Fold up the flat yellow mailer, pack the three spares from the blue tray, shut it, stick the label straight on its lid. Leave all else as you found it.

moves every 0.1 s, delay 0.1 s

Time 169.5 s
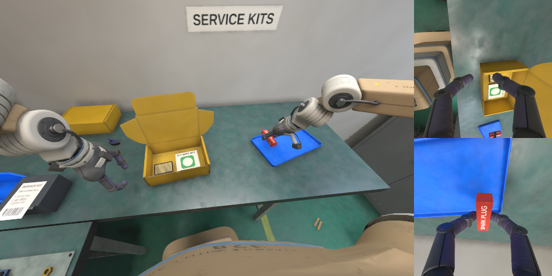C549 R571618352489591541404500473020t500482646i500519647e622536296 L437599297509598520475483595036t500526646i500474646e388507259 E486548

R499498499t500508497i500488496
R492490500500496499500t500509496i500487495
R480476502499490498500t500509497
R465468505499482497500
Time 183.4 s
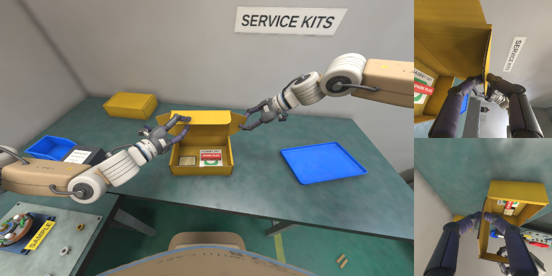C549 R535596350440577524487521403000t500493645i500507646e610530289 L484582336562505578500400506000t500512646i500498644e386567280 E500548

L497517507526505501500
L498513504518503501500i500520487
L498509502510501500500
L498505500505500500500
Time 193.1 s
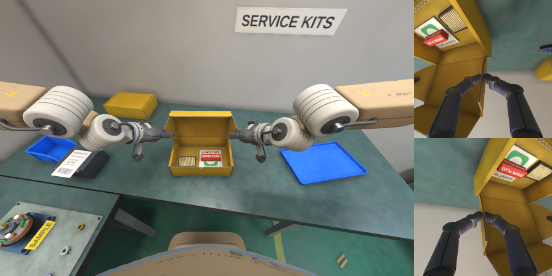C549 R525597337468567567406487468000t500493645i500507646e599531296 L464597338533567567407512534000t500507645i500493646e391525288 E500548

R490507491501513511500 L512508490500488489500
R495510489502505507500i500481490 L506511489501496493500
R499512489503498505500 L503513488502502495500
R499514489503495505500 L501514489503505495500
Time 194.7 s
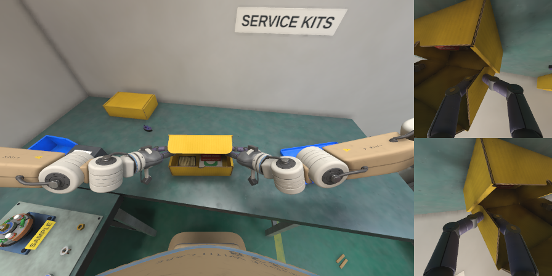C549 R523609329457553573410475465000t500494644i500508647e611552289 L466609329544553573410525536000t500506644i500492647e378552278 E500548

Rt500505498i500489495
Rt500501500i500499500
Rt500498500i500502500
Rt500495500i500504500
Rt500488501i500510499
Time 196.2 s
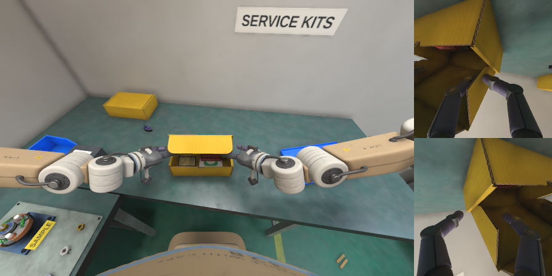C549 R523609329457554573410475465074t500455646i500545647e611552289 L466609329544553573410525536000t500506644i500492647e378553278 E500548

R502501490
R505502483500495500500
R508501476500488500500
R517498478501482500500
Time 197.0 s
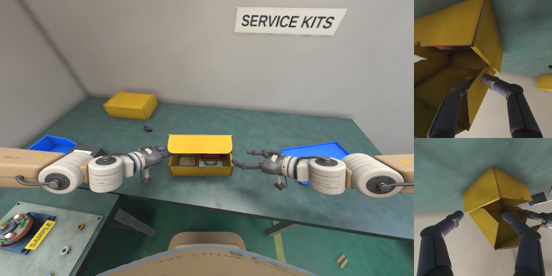C549 R535607320435554554427478435074t500455646i500545647e631546269 L466609329544553573410525536000t500506644i500492647e378553278 E500548

R507476510500486493500
R505474511500485492500
R502472510500485491500
R497472509500484491500
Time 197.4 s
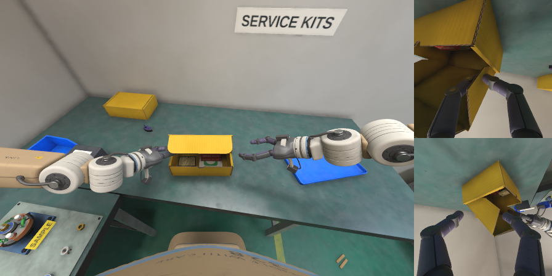C549 R538598323432560542439484422074t500455646i500545647e632538269 L466609329544553573410525536000t500506644i500492647e378553278 E500548

R493472509501484491500
R491473508501485492500
R490473508501485492500 Lt500493498i500522488
R487474506501485492500
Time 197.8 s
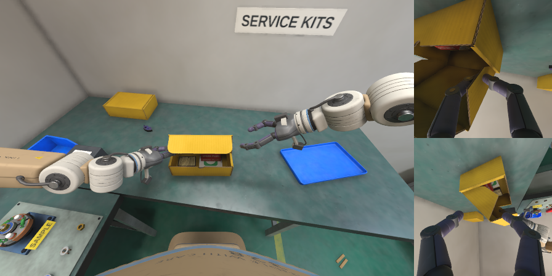C549 R535587327432568527456492410074t500455646i500545647e627527274 L466609329544553573410525536000t500506644i500492647e378553278 E500548

R483479504501485492500e473474518
R479485502501486493500
R475490500500488493500
R472493497500489494500
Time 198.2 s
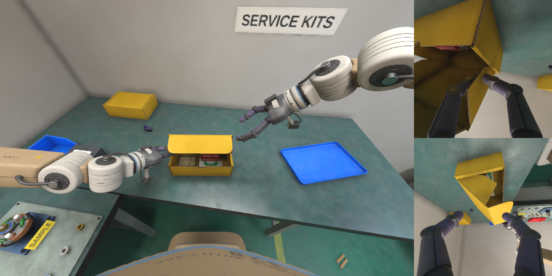C549 R527579328435575513476496403074t500455646i500545647e617517281 L466608329544553573410525536000t500506645i500492647e378552278 E500548

R471494497501489494500
R471495498501489494500
R472496498501489495500
R473499497501491496500
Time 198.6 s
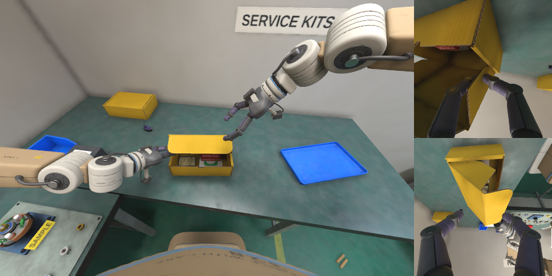C549 R514578327442581502494499400074t500455646i500545647e599510289 L467608329544553573410525536000t500506645i500492647e379552278 E500548

R474504497501494497500
R476508498500497498500
R481509499
R487507499
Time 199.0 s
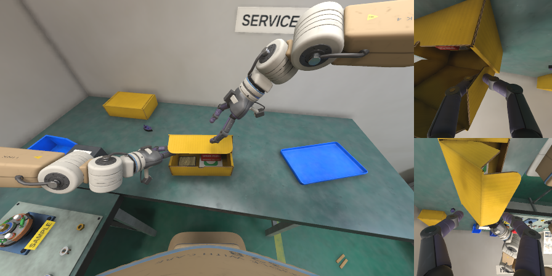C549 R504580326445583499500499400074t500455646i500545647e590510293 L467608329544553573410525536000t500506645i500492647e379552278 E500548

R495503499501500501500 Li500522487
hold
hold
R501499499
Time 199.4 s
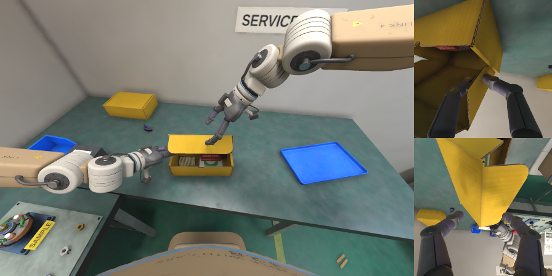C549 R502582326444583499500499400074t500455646i500545647e587512294 L467608329544553573410525536000t500506645i500492647e379552278 E500548

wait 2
R502499499
hold
R502499499
hold
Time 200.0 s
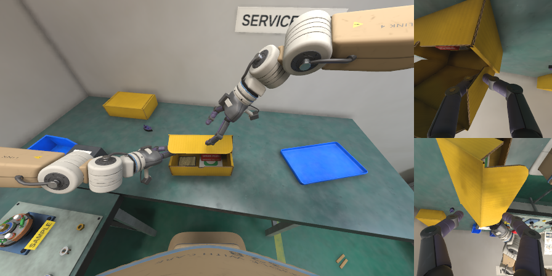C549 R502582326444583499500499400074t500455646i500545647e588512294 L467608329544553573410525536000t500506645i500492647e379552278 E500548

hold
R501507500492500500500
R501516501484500500500
R501520500481500500500
R501518499483500500500 Li500523486
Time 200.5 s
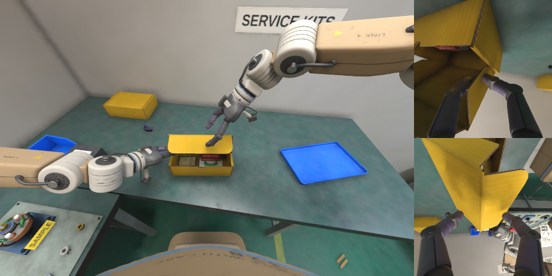C549 R502587327444582487500484401074t500455646i500545647e585515296 L467608329544553573410525536000t500506645i500492647e379552278 E500548

R501511499489500500500
hold
hold
hold
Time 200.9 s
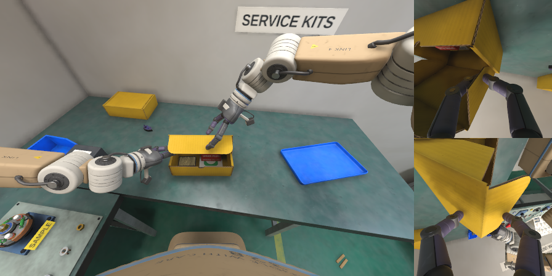C549 R502591326444580476500471404074t500455646i500545647e580520299 L467608329544553573410525536000t500506645i500492646e379552278 E500548

L501499499500500500500
hold
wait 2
L501499499500500500500
hold
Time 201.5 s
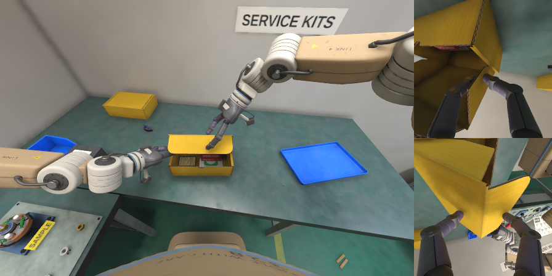C549 R502591326444580476500472404074t500455646i500545647e580520298 L466608329544553573410525536000t500507645i500492646e379552278 E500548

Ri500499499
hold
Lt500495498i500517491
Ri500499500 Lt500499500i500505498
Lt500501500i500499500
Lt500504500i500497500
Lt500506500i500495499
Lt500514500i500488499
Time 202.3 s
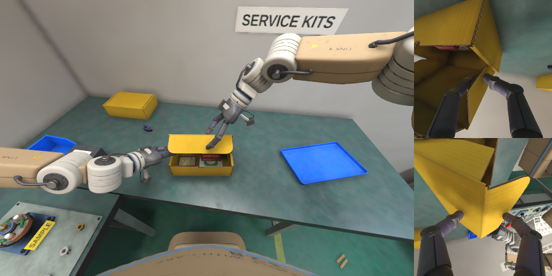C549 R502591326444580476500472404074t500455646i500545646e580520298 L466608329544553573410525536002t500508645i500490647e378552278 E500548

Ri500499501 Lt500512501i500490500
Lt500507500
Lt500502500
hold
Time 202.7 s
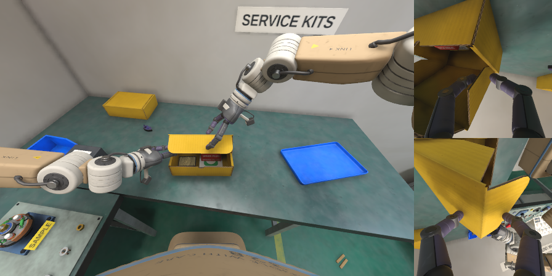C549 R502591326444580476500472404074t500455646i500545647e580520298 L466608329544553573410525536024t500521646i500480646e378552278 E500548

hold
hold
L500499497
L500501493500501501500
L499503487500503501500
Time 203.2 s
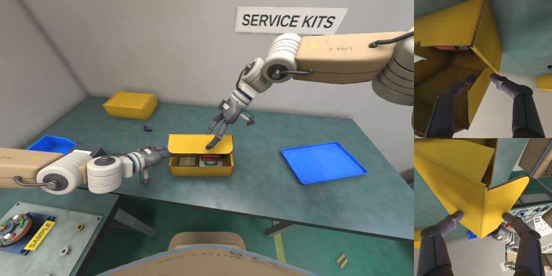C549 R502591326444580476500472404074t500455646i500545647e580520298 L466608328544553573410525536025t500521646i500479647e378552277 E500548

L496503480500509500500
L489501477501516500500
L475497482501521500500
R501500499501500500500i500500499 L466494490500523501500
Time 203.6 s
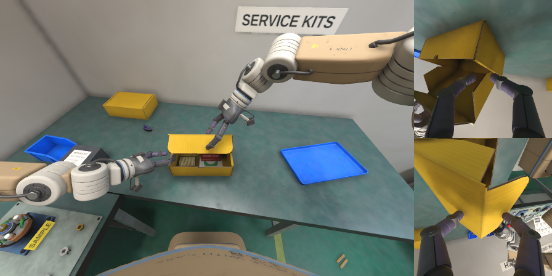C549 R502591326444580476500472404073t500455646i500545647e580520298 L461609320557553563419524554025t500521645i500479647e368551265 E500548

R501504499503500500500 L473492495499522508500
R502509500506500500500 L485491498500521516500
R502511499509500500500 L492490501501522522500
R502513499510500500500 L492488501501524526500e513467523
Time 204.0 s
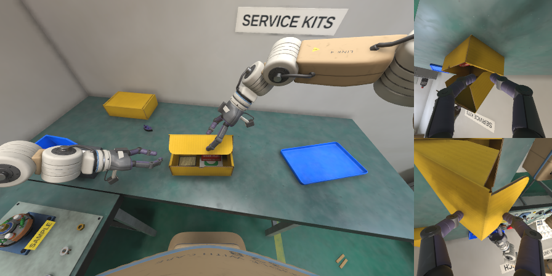C549 R503593327444581481500477403074t500455646i500546646e582521299 L454607318564562546434513574025t500521645i500479647e365543258 E500548

R501513499509500500500 L491487501502525528500e518462528
R501514500508500500500 L490487500502526529500
R501513501508500500500i500498501 L490487501502526528500
R502514501507500500500i500497501 L491488500501525527500
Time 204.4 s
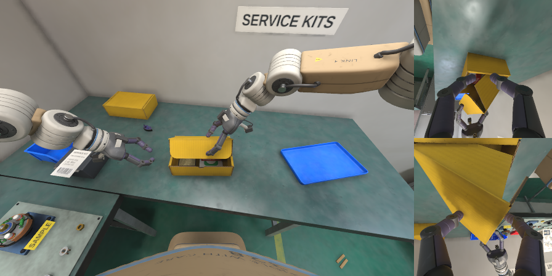C549 R502599327444583491500490401076t500454646i500547646e584522298 L449603318549583527465491593025t500521645i500479647e370529267 E500548

R501514502506500500500i500496501 L493489500501522524500
R501514503506500500500t500502500 L496491500502518520500
R501512502507500500500t500506500i500488500 L498494500501510512500
R501511500507500500500
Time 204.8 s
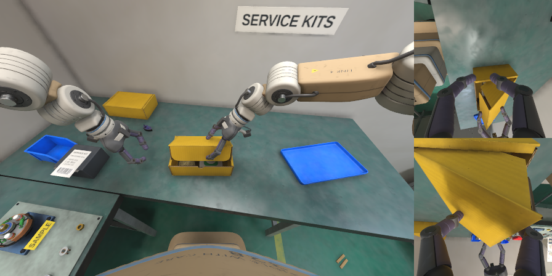C549 R502604328444583499501499400077t500455646i500549646e585525299 L445600318528595517498483599025t500521645i500479647e381517277 E500548

R501510498507501500500
R501510496505501500500i500490500
R501510494504500500500
R502509494502500499500
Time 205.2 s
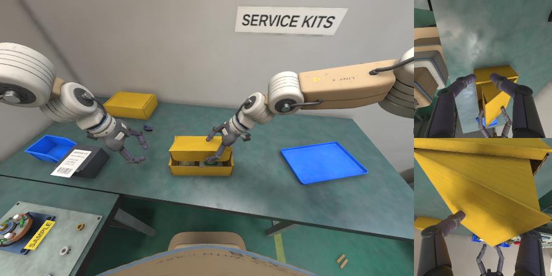C549 R502607328443582508500510400071t500458645i500546647e587527299 L445599318526595516499483599025t500521645i500479647e383516278 E500548

R501507496500500499500t500502501i500494500
Rt500502501i500496500
Rt500501501i500498500
Rt500501500
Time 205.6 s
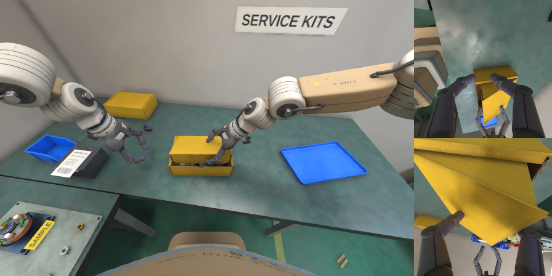C549 R502609327444582511501513401074t500456646i500547647e588527299 L445599318526595516499483599025t500521645i500479647e383516278 E500548

R501503499i500497499
Rt500504500i500490499
Ri500488499 L501499499
Ri500488500 L502499499
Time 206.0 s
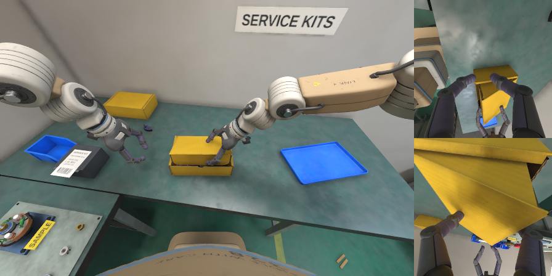C549 R502609327444582510501513401076t500456645i500549646e588527299 L445600318526595516499483599025t500521645i500479647e384515278 E500548

hold
Ri500490500
Rt500505501
Rt500504501i500493500
